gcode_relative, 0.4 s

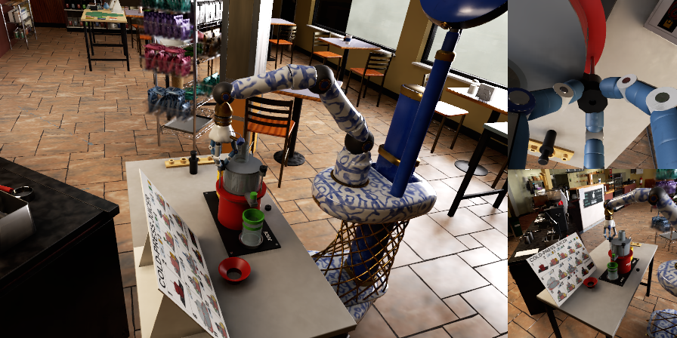R 609 -40 272, 0 0 -100, 100 -7 0, 19, tips 0 -17 145, 16 7 145, -14 11 146. Base. Camera 924 1011 878, -34 -80 -50, -94 34 9

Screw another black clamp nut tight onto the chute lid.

G91 G1 X-0.4 Y-0.6 Z0.8 A0.0 B0.1 C-46.2 S20.6
M100 (index) -0.7 1.6 0.0
M100 (middle) 0.1 -1.0 0.1
